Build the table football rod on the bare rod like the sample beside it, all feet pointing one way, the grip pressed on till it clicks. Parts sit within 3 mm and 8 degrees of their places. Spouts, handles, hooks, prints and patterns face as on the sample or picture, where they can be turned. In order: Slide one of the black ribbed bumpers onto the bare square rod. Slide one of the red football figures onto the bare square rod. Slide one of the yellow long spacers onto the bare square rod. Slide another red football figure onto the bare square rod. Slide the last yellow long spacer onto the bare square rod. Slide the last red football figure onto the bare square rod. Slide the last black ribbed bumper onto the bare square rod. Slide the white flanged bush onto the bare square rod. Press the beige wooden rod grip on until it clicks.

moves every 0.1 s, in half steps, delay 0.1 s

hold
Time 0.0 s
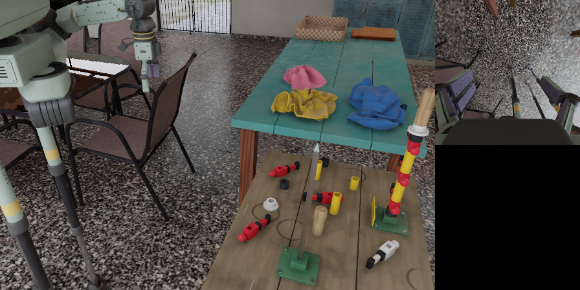C531 R442608524500600500500500400120e358567552

Re505510506
Re513526515
hold
hold
hold
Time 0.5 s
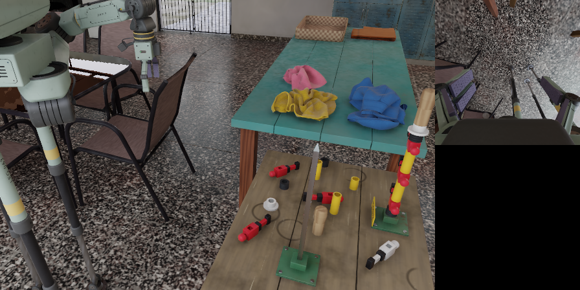C531 R442608524500600500500500400120e360570554

hold
B505500500
B516500500
B530500500
B542500499
B551500499
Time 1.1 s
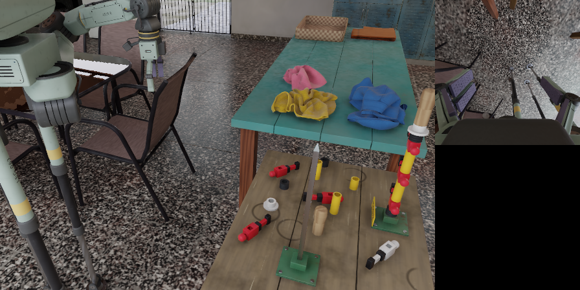C531 R451608524500600500500500400120e371570554

B558500499
B560500500
B561500500
B559500499
B553500499
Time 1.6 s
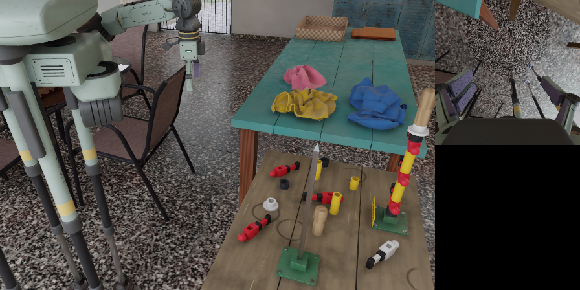C531 R483608524500600500500500400120e404570554

B545500500
B535500500
B522500500
B509500500
hold
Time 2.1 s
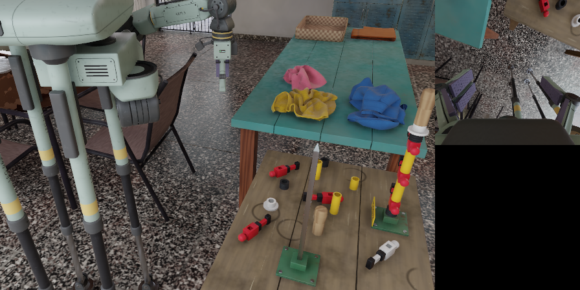C531 R503608524500600500499500400120e421570554

hold
hold
hold
hold
hold
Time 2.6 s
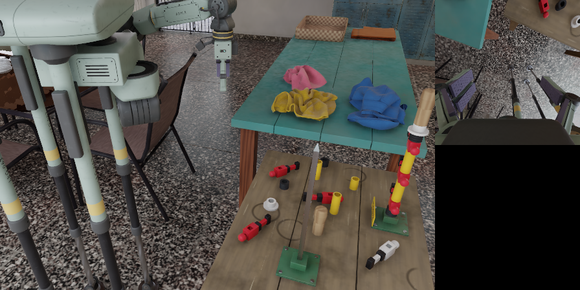C531 R503608524500600500499500400120e421570554

R510504497500498497460
R520510493499494496460
R537520485501488492460
R556530480503484487460
R572538474502480483460e542490504
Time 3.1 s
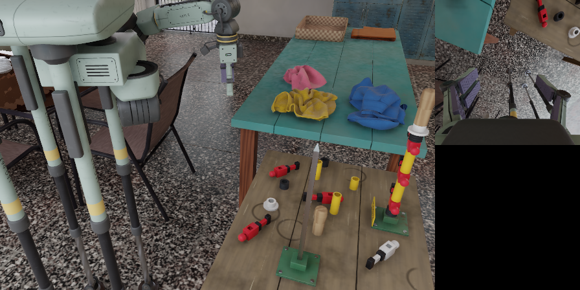C531 R511612521506600501508500400098e426570555

R582542471502476480460e552494506
R588546468503474479466e572518515
R590546464503474479500e580522514
R590546464506474479500e581502503
R590546467506474479500e588510499
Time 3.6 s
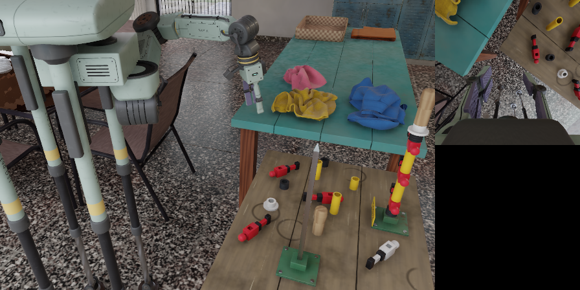C531 R534624512522597508531501405055e445571557

R591546466506474479500e598526499
R593548464509474480500
R591548463509474480500
R590546464510474481500
R591548466510474481500
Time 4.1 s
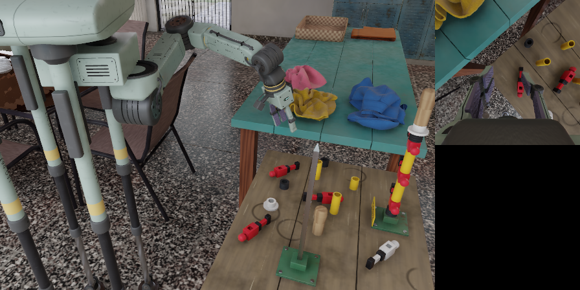C531 R559637502534591522553501415055e474574552

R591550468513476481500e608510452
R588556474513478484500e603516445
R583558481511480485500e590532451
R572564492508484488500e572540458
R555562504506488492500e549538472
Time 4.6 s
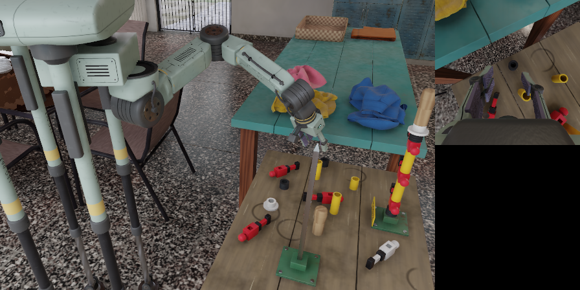C531 R581653496540583538569501427055e499581539

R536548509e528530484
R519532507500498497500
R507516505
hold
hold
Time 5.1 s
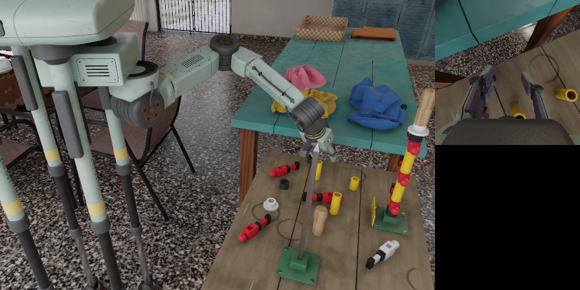C531 R586661498540582540571500429055e503586537

hold
R488498507
R474498516
R455498527
R442502533500500500490e451486535
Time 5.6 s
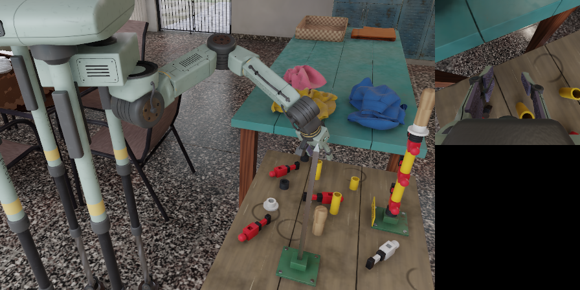C531 R581660501541582540571500429055e499585541

R453512534e459492529
R477524532e474504519
R498532525
R508528516501500502460
R508518509500500500460
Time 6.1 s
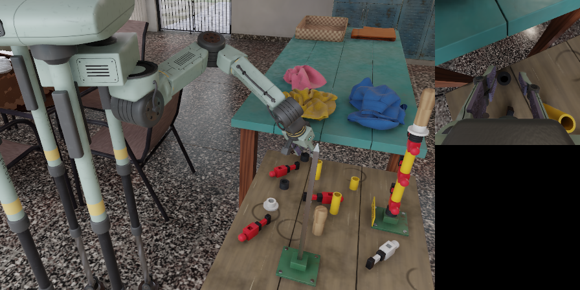C531 R575666508540582541571500429042e492587546

R505508503500500500460
R501502502500500500465
hold
hold
hold
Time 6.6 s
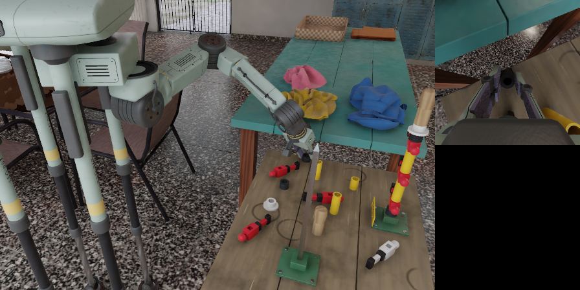C531 R576667509541582540570500429026e492587546

hold
hold
R500488500
R500472497
R498450488500504500500e492470499
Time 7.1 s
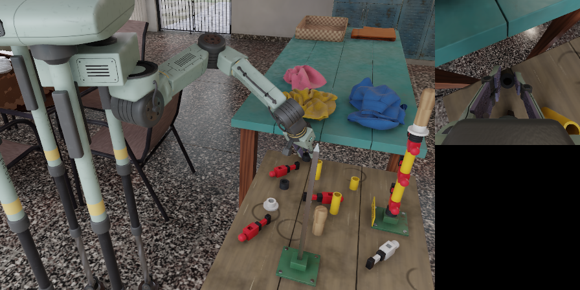C531 R576665509541582540570500429025e492586546

R494434477500510500500e487458497
R488426458500516500500e488454495
R485428445500522500500e488460495
R483430436500526500500
R482432429501528502500e499492498
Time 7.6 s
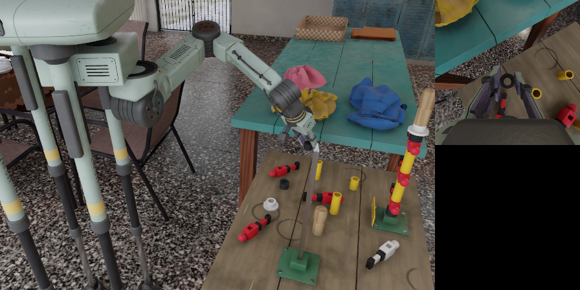C531 R573645496547582533557500418025e489575545

R481434424501530502500e503502500
R481436424500532500500e501488494
R480434423500532500500e502482493
R479434419498532501500e515504493
R480436420498532501500e521510491
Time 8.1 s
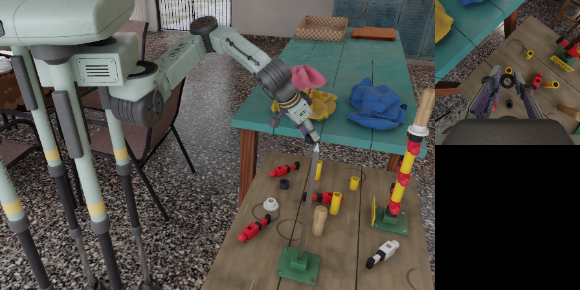C531 R567627475554582518531500405025e490574544

R480436420500532500500e520494483
R480434420500532500500e519482479
R480434420500534500500e519478476
R482434419500534500500e525484474
R482434419500532500500e543508470
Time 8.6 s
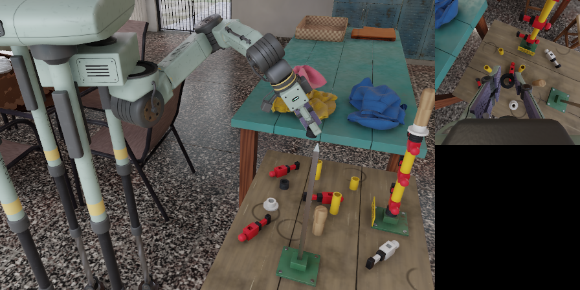C531 R561609453557582500500501400025e496570537

R482436422498532501500e544512466
R480436420498534501500e536494462
R480434420499534498500e529480457
R481434417499532498500e530478454
R482438419500532500500e533482449
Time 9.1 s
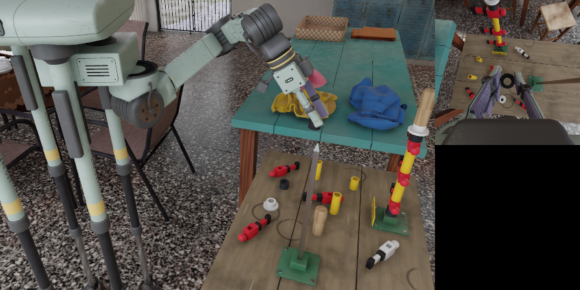C531 R556591431554582483469500405025e506568526

R482442419500532500500e549506441
R481446414499534498500e548508436
R482454413499532498500
R480460413499532498500
R479468416500530500500
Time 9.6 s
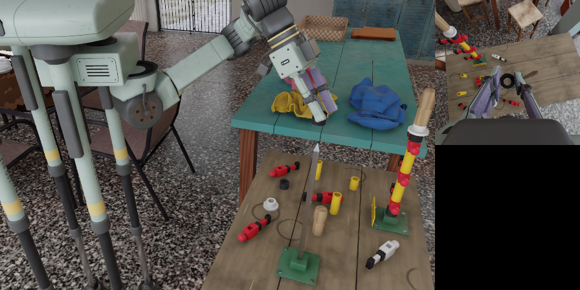C531 R550576408547582467441501419025e517566509

R484482428500526500500
R488494442497520500500e513498463
R493508467497512500500
R496514485
R499512496
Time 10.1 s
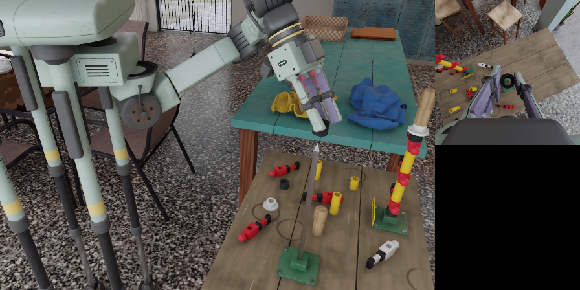C531 R547576394541582460430500429025e521566500

hold
hold
hold
R502510499
R500522497
R500530497
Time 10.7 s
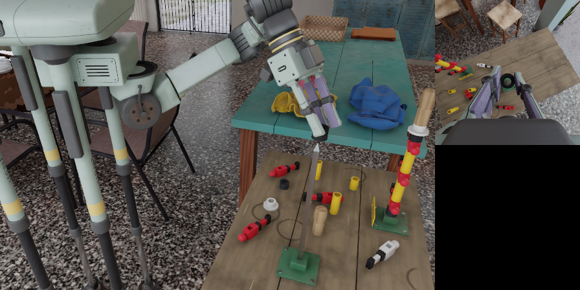C531 R547579394541582460430500429025e521567500

R500534500
R500538500
R500542500
R500550500e505522512
R500564500e504526515
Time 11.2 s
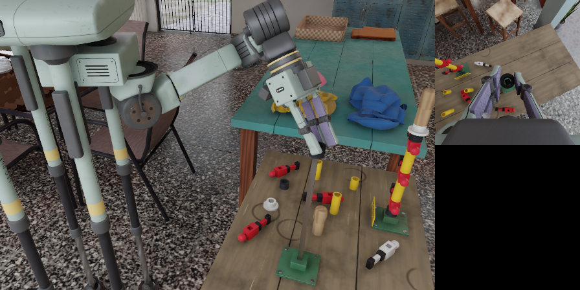C531 R547590394541582460430500429025e523573503

R502580499e506534516
R502594499e507542515
R500600500e507548515
R500600500501502502500e507550512
R500600500e506548510
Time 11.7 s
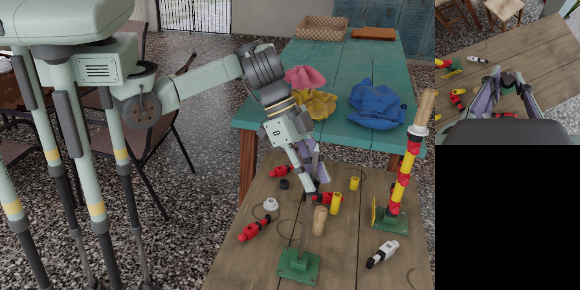C531 R547615394541582460429500429025e525585507

R500600500e505548509
R500598500e505552506
R500598500e504552505
R500598500e502552506
R500598500e501552502
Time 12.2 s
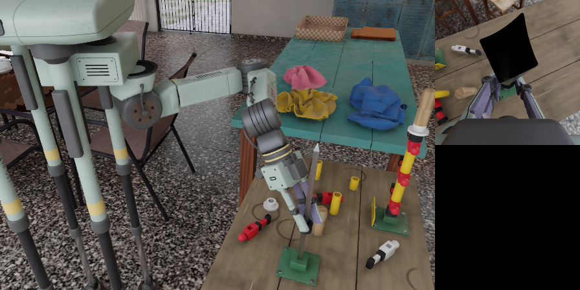C531 R547642394540582460429500429025e526599509

R500588500
R500572500e498540501
R501548502e498522501
R500534500500500500516e500512500
R500518500e500510503
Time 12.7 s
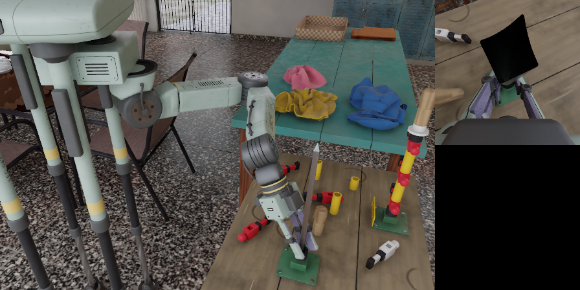C531 R547660394540582460429500429026e525608509

R500504500
hold
hold
hold
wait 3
R491498511500500500513
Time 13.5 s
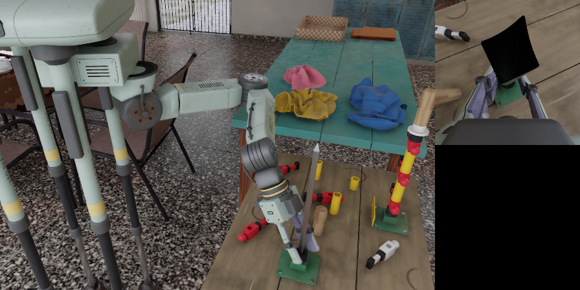C531 R547661394540582460429500429042e525609509

R480494522500498500500
R471486543501496502500
R464482564504492505491e474482550
R477476582506484508500e470468554
R496472592510476512500
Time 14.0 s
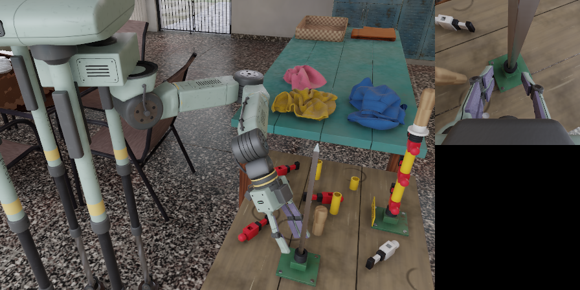C531 R541657405540584463433500426051e520605520

R511474595513470515500
R524474592511468517500
R530480589511468517500e471470534
R535486586510468518500e473472530
R538494583510468518500e476484528
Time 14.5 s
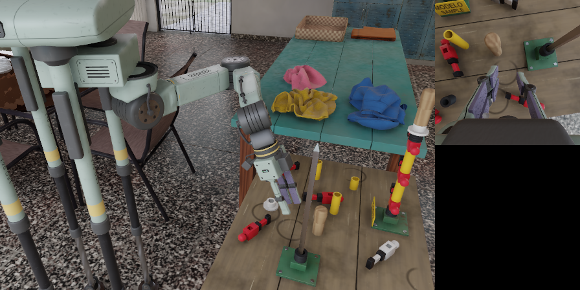C531 R545651430536592482455500410036e511598531

R544500583507468518500e477488522
R548508580506468516500
R553516576506468516500
R556530558503476513500
R556542539503482510500
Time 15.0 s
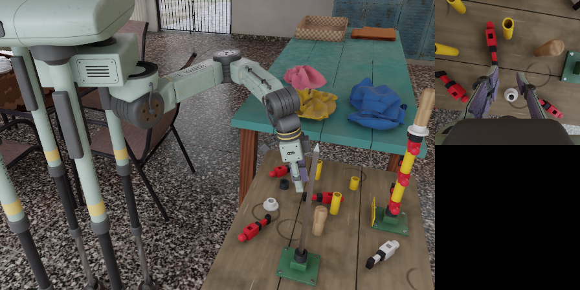C531 R558653451523597496484500401036e507599536

R541538518
R525526505
R510512499
R504504499
R502500499500498500500
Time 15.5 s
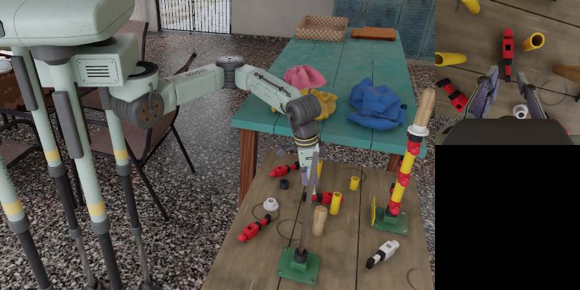C531 R566660455520598498489500401036e509602534

hold
hold
R500508500e500494500
R503516500500500500495
R507524499
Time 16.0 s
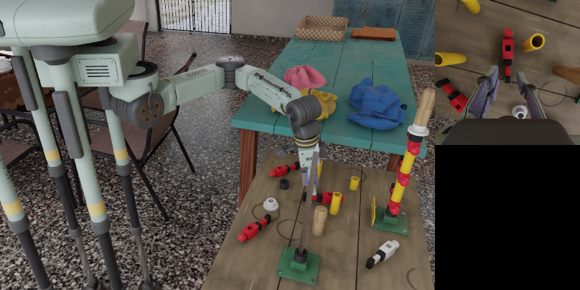C531 R567661455520598498490500400036e509601534

R507532499
R504530499
R504524499499502498469
R503512500
R501506502
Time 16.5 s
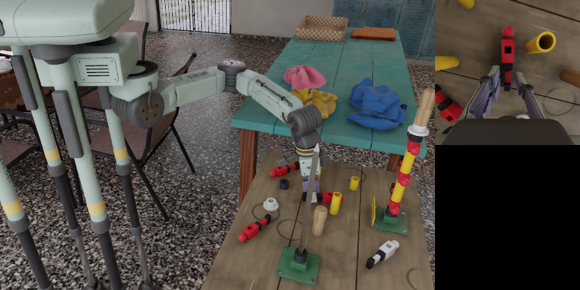C531 R568668455520598498489500401024e509606534

hold
hold
R500488500
R500472500
R499446498500502500500
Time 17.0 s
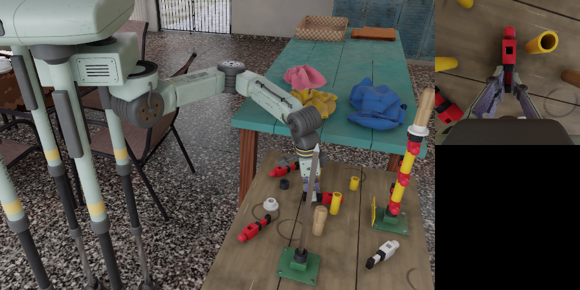C531 R568667455520598498489500401013e509604534

R499424496500506500500
R501410494502516499500e500448497
R501406492500524500500e501446494
R499410490500530500500
R501418489500534500500
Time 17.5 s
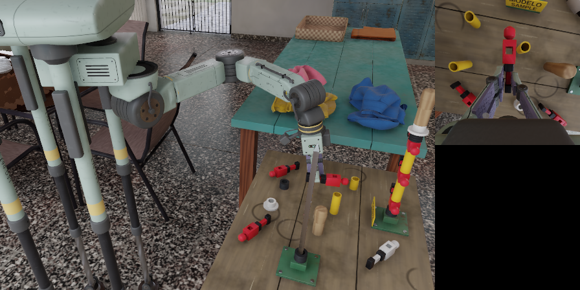C531 R568645453520598495476500403013e509593533

R501432489501536502500
R501438489500538500500
R500442487500536500500e504478492
R500442487500536500500e505474488
R498440486500538500500
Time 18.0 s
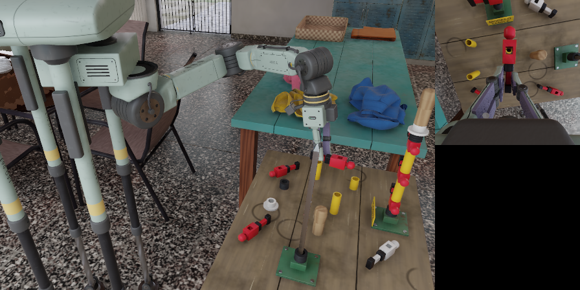C531 R568626450517598489444500417013e510587531

R497438484500536500500
R497434481500536500500
R496432480500536500500e512470474
R496426480500536500500
R495418475500536500500
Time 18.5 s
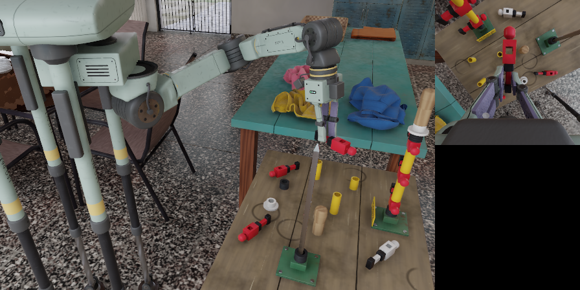C531 R567608445512598483419500442013e513580524

R493414470500536500500
R490418466500536500500e514458454
R486426462500536500500
R484440456500536500500
R482454450500536500500
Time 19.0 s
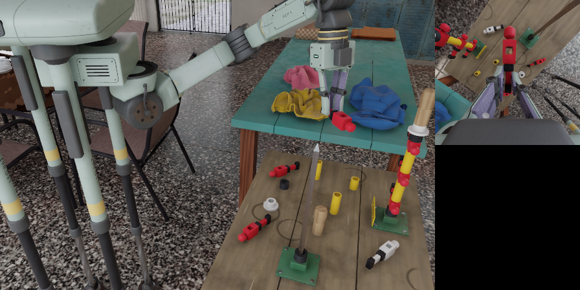C531 R564586436505598480404500473013e518571511

R480464444500536500500
R477472441499536498500e514484452
R476478440499536498500e511486454
R474484438500538500500e513490447
R474490438500536500500
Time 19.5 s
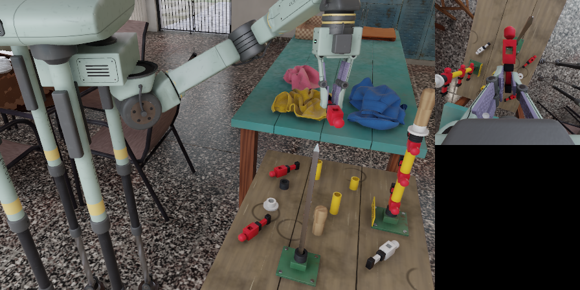C531 R558577420499598479400500508013e522567497

R474494438500534500500
R476498447500528500500
R484506462500520500500
R491510476499512498500
R495508491
